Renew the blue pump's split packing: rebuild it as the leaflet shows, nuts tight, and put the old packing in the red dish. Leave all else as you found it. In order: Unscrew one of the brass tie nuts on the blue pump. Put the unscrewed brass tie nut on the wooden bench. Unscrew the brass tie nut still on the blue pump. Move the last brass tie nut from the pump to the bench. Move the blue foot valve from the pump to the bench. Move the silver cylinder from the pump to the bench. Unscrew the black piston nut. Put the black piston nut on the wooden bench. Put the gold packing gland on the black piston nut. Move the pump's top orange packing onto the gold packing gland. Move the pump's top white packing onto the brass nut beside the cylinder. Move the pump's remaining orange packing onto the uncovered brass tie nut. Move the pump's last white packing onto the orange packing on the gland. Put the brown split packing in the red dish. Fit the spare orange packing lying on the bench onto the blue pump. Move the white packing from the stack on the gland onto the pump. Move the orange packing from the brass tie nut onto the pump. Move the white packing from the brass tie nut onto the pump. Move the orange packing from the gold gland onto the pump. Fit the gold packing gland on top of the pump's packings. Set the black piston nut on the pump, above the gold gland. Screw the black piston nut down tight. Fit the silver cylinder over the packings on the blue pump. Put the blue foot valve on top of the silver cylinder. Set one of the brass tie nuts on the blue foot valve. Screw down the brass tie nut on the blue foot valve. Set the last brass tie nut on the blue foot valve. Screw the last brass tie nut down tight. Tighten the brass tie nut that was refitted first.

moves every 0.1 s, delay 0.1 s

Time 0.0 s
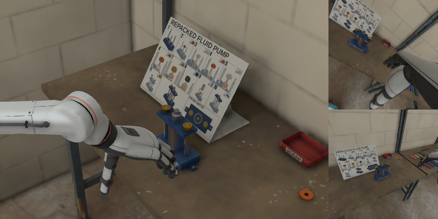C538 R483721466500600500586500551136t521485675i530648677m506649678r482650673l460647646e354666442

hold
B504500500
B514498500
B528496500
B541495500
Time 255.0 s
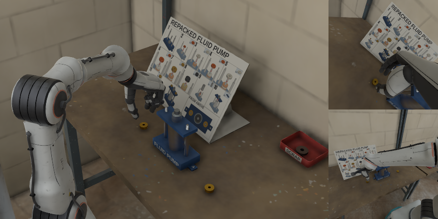C538 R484759585500600499571501570043t521534677i534598678m509599678r486557594l470555584e434661466

R500512498
R501506499500500500500
hold
hold
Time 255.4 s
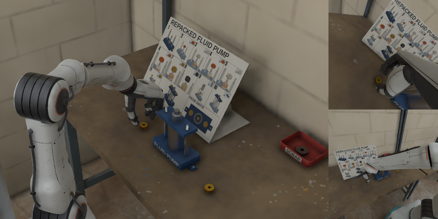C538 R484767585500600500571500570043t521534677i534598678m509599678r486557594l470555584e434661468

hold
hold
R500501499
R501507499
R502514499
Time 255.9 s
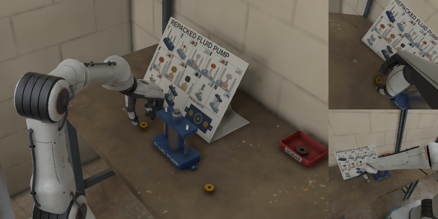C538 R484767585500600500571500570043t521534677i534598678m509599678r486557594l470555584e434661469

R502515499
R501511499
R500506499
hold
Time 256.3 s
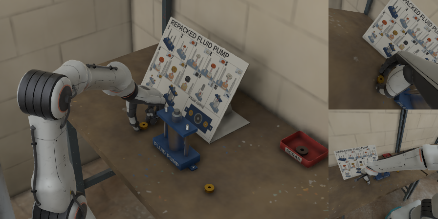C538 R485773585500600500571500571043t521534677i534598678m509599678r486557594l470555584e435661471

hold
Rt500503500i500497500m500497500
Rt500505500i500495500m500495500
Ri500495500m500495500
Rt500505500i500495500m500494500
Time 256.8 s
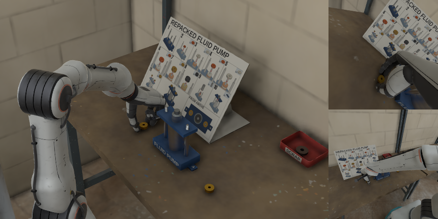C538 R484774585500600500571500570038t521537677i534595678m509596678r486557594l470555584e435661472

Rt500504500i500495500m500495500
Rt500504500i500495500m500494500
Rt500505500i499495500m500494500
Rt500505500i499495500m500494500
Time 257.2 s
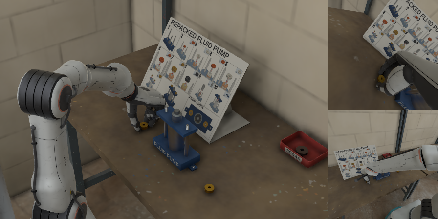C538 R484774585500600500571500570027t521541677i534589678m509589678r486557594l470555584e435661472

Rt500501500i500495500m500499500
Rt500505499i500499500m500498499
Rt501510497i499497498m500496497r500501497l500501498
Rt501516496i499495498m500493497r500500496l501501496
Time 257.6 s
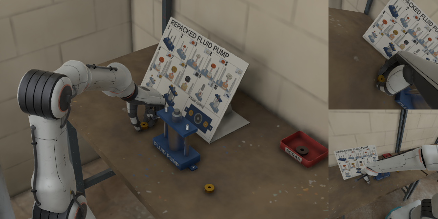C538 R484774585500600500571500570023t521541677i534585679m509586679r486557594l470555584e435661472

R501498499i499494498r500500496
R501488499t501515496i499493498m499492497r500500496l501501496
R500475499r500500496l501501497
R500463499r500500496l500501497
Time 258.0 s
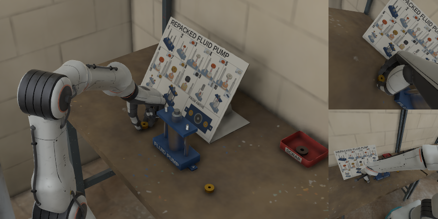C538 R485772585500600500571500570021t522544677i534586678m509586678r486557589l470556580e435661471

R501455498500501500500m500492497r499501496l500501497
R505453494500503500500
R510454489500503501500r500501496l500501497
R516458483499503501500
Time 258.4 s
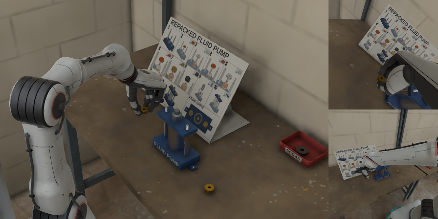C538 R485754584500600501573499569021t522544677i534586678m509586678r486558584l470558576e433661463

R521460478500504500500r500501497l500501497
R523462475500504500500
R523465474499504500500r499502498
R525469474499503500500
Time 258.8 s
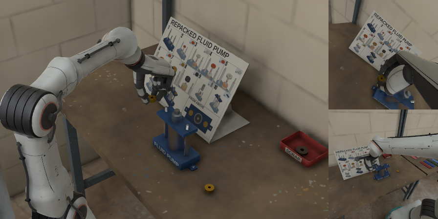C538 R492739577500600501576499565021t522544677i534586678m509586678r486559581l469559573e429661456

R524477474499503500500
R518495481499503500500
R512511488499502499500
R506516494499502499500
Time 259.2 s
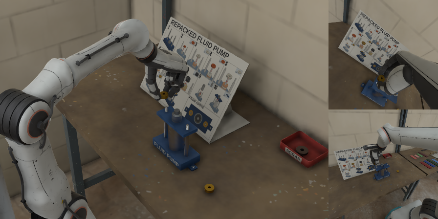C538 R502728565499600501579500561021t522544677i534586678m509586678r486560580l469559572e426662453

R502512497
R500506499
hold
hold
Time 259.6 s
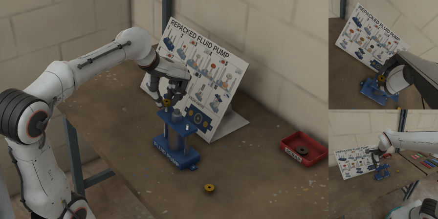C538 R504733564500600500580500560021t522544677i534586678m509586678r486560580l469559572e425662453

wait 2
R500500500
R500501500
R500502500
R500503499
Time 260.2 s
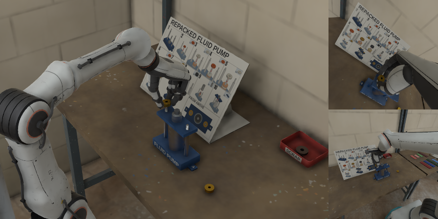C538 R504733564500600500580500560021t522544677i534586678m509586678r486560580l469559572e426662453

R500504499
R500504499
R500504499
R500505499
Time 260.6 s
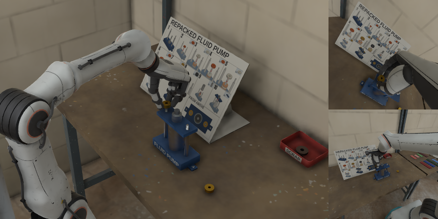C538 R504735564500600500580500560021t522544677i534585678m509585678r486560580l469559572e426662453

R500504499
R500503499
R500503500
R500503500
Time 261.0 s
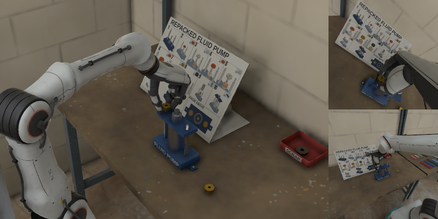C538 R504737564500600500580500560021t522544677i534585678m509585678r486560580l469559572e426662453

R500502499
R500499499
hold
hold
